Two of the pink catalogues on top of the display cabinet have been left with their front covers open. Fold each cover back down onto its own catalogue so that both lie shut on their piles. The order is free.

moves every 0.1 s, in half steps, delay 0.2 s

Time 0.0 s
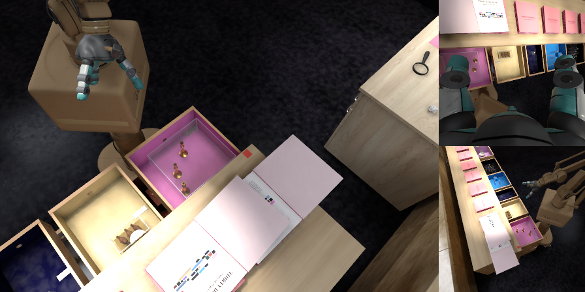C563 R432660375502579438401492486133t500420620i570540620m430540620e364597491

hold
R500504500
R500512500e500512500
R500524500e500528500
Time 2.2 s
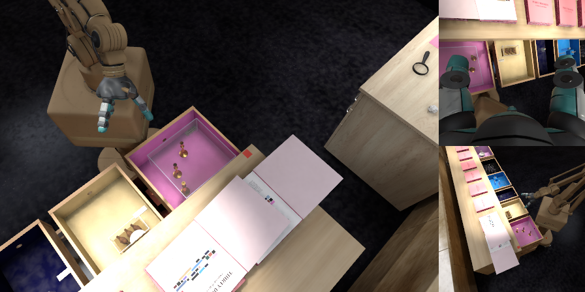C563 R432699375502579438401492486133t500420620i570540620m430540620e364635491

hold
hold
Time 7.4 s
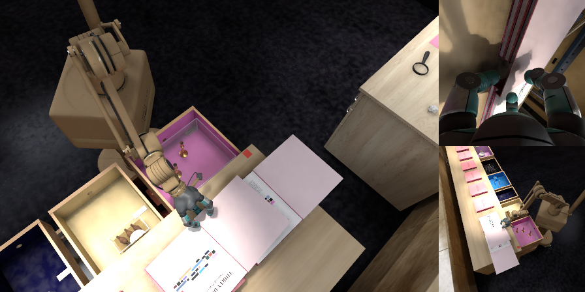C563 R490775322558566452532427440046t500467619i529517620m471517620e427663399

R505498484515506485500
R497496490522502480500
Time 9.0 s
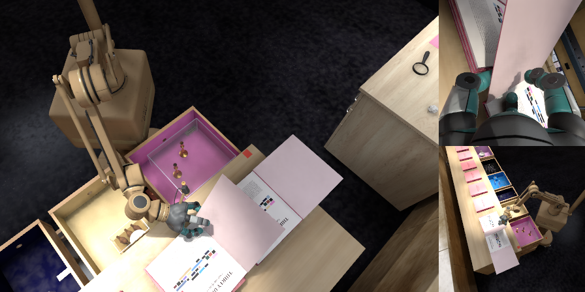C563 R489768316593534489496480402046t500467619i529517620m471517620e416676384

R490450501517532510500m500500501
R490446503515532515500m501500500
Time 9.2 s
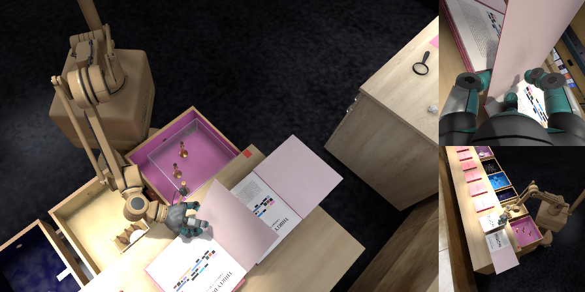C563 R488765315592535484488485402047t500467619i529517620m470517620e416672386

R492442503517532514500
R493438505517532510500
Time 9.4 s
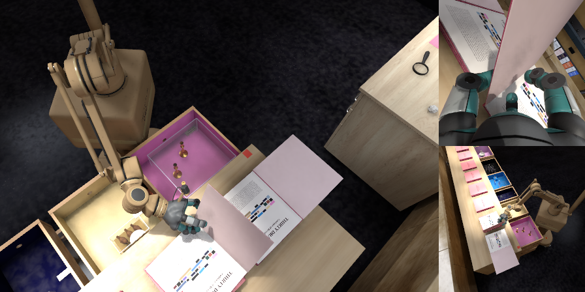C563 R487758315586543474476490404046t500467619i529517620m470517620e415664392

R494430503518534506500t500500501
R496428504518534504500t500499500
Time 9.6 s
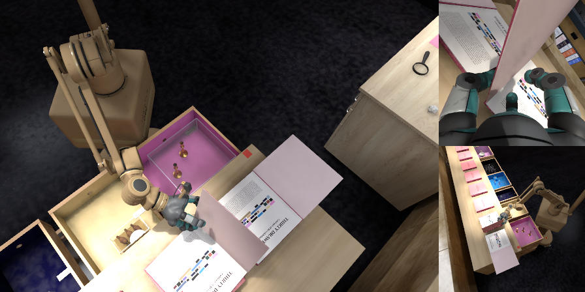C563 R486753316583546469467495406046t500467619i529517620m470517620e414657398

R498432504520534502500t500499500
R496440502520534500500
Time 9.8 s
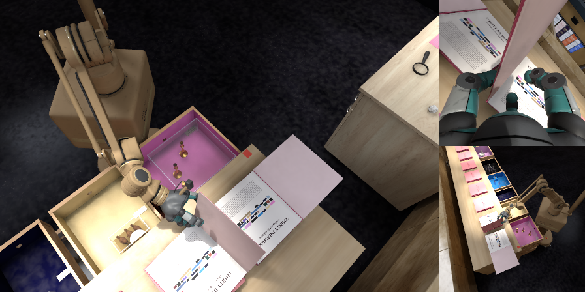C563 R486745316578550462456500410046t500467620i529517620m471517620e413650405

R493448491518534496500
R490456481519532494500
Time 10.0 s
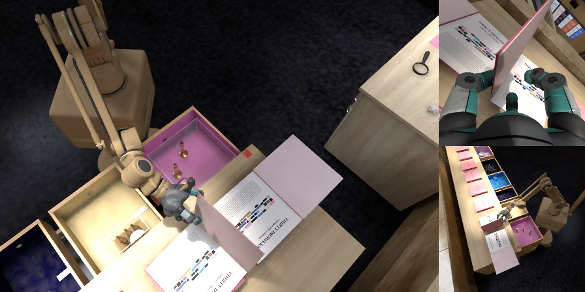C563 R485738316572554456443508418047t500466619i529517620m471517620e412646411

R483466468521532492500
R475474462521532490500
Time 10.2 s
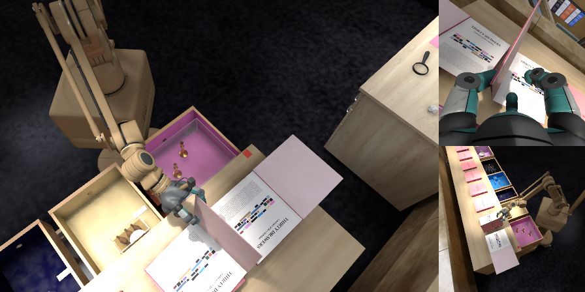C563 R484734314569555452437513424047t500466619i529517620m471517620e411643414

R470488459521530490500
R468500461523530490500
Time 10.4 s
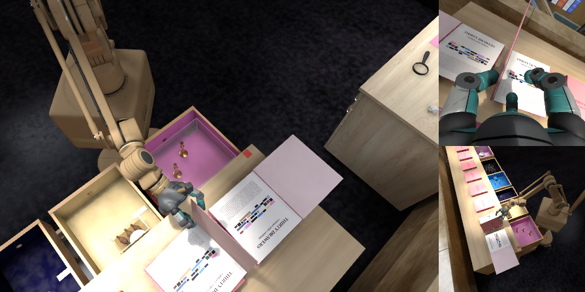C563 R482732310565556449429521433047t500466619i529517620m471517620e410642415

R466512461523528488500
R462520458523528486500
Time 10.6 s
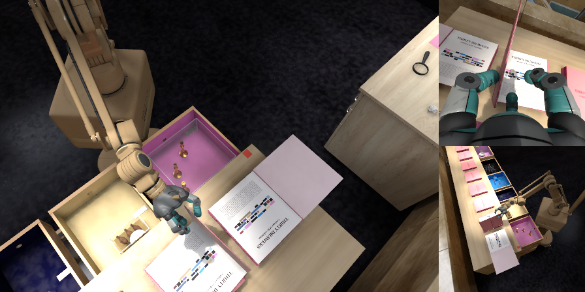C563 R478732305561559447422531445047t500466619i529517620m471517620e410643414

R458526458523528486500
R460530458523526486500
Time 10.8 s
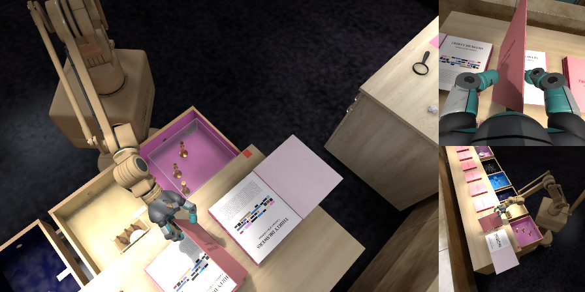C563 R475734302559560446420538453047t500466619i529517620m471517620e409644412

R462536460524524484500
R463544462526524482500
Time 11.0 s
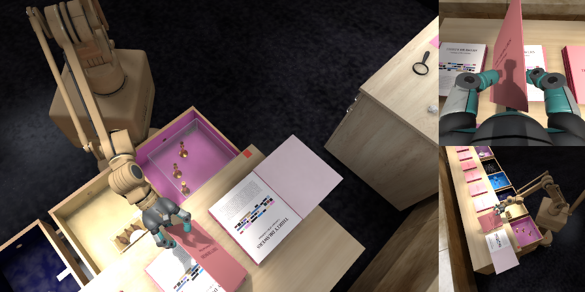C563 R470738297557562446418547467047t500466619i529517620m471517620e409646408

R463550464526524482500
R467552469526522482500m501500499
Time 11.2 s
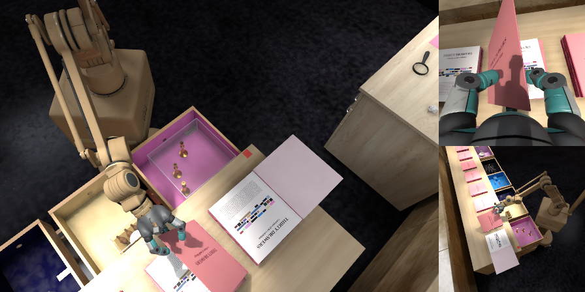C563 R466742293557563447419555479047t500466619i529517620m471517620e408649404

R470552475526520482500
R476550482528520481500
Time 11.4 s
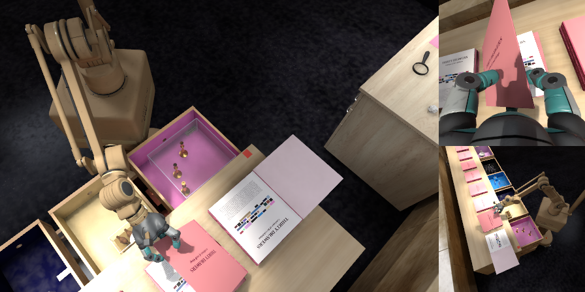C563 R463747290557564448421560488047t500466619i529517620m471517620e407653400

R479546486528520481500
R481544490528520481500
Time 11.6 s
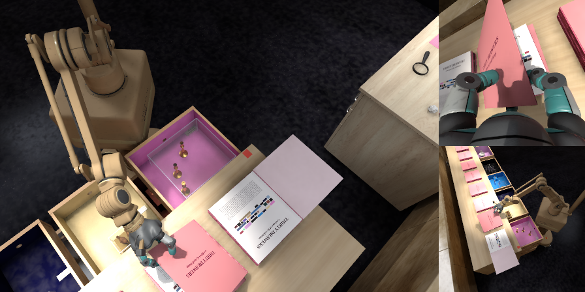C563 R460753288558565450427568503046t500466619i529517620m471517619e407657396

R482546494526520482500
R482548496526520482500
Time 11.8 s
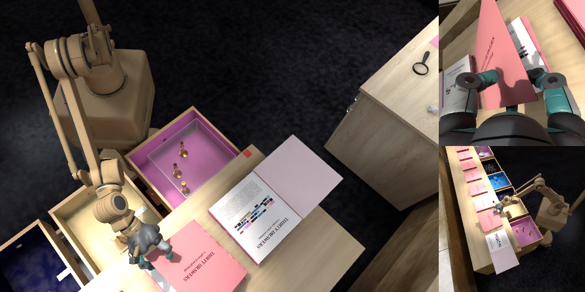C563 R459757287559565452431571511046t500466619i529517620m471517619e406660393

R484546497524518482500
R486544499522516484500
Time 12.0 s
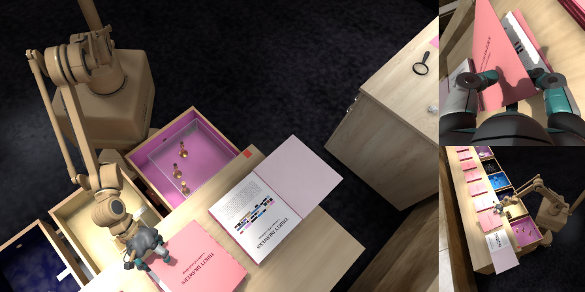C563 R456763286560565454438574526046t500466619i529517620m471517619e406663390

R483536506513510491500
R483526514506504497500
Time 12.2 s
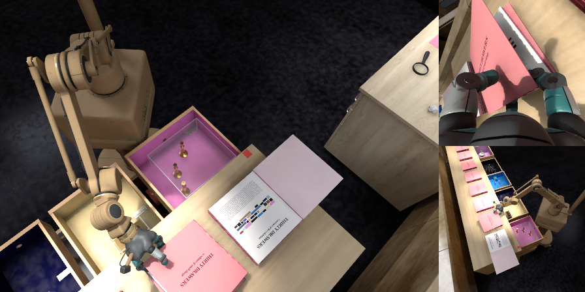C563 R455767286561565455443576532046t500466619i529517620m471517619e405666387

R484518517
R487512515
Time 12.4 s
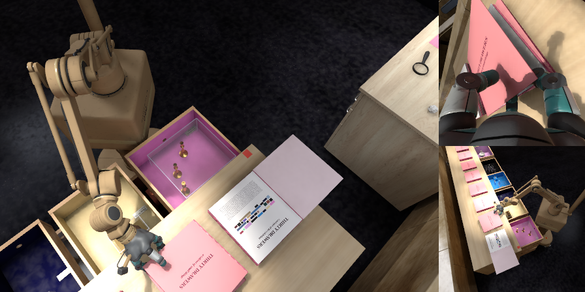C563 R453770288561565456445576535046t500466619i529517620m471517619e404667386

R489510511m500500501
R489510509
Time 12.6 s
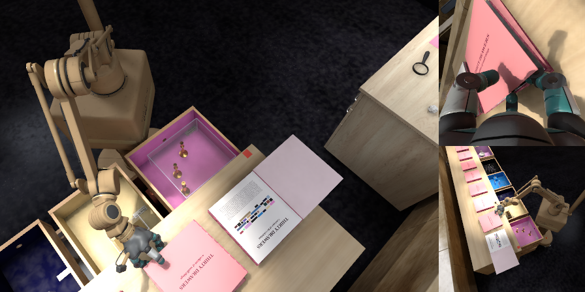C563 R452771289561565456445576535046t500466619i529517620m471517619e404668386

R489508509
R487504511
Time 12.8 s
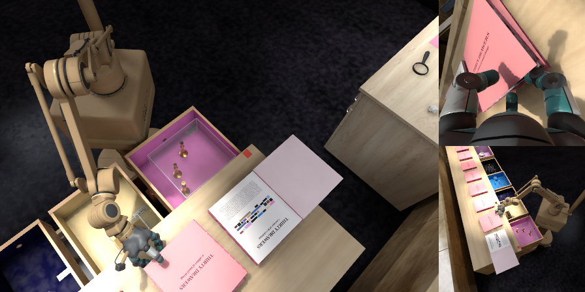C563 R451772290561565456445576535047t500466619i529517620m471517620e403668386

R487500513m500500499
R489500511
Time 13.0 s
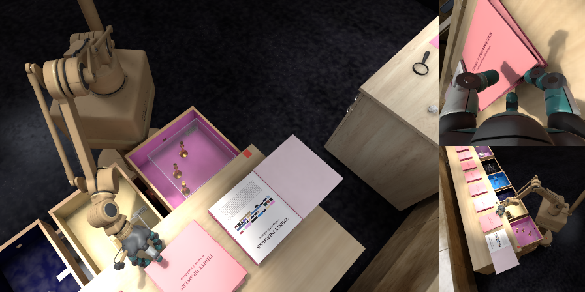C563 R449773291561565456445576535047t500466619i529517620m471517620e403668386

R493500507
hold
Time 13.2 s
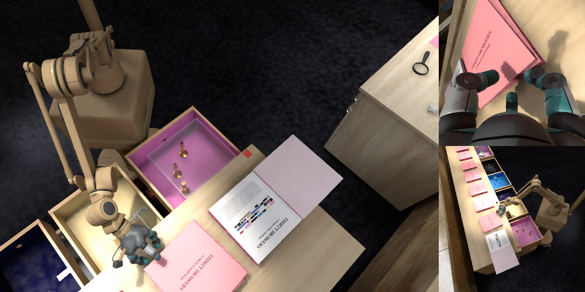C563 R448773292561565456445576535047t500466619i529517620m471517619e402667386

hold
hold
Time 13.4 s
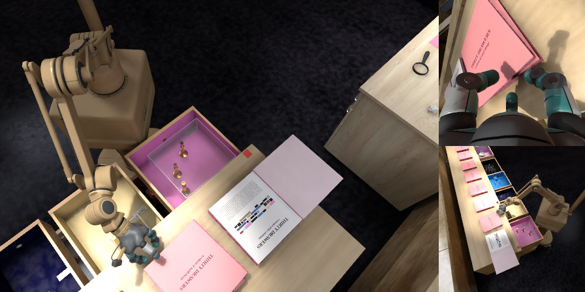C563 R448773293561565456445576535047t500466619i529517620m471517619e402667386

R510484523493492507500
R524470546483482514500
R542462570472470523500
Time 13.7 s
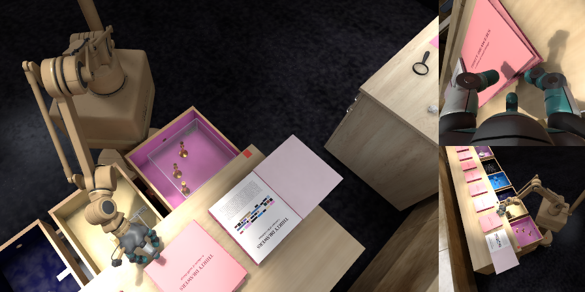C563 R448773293561566456444575535047t500466619i529517620m471517619e403666387

R555466581465462531500
R566472589461458534500
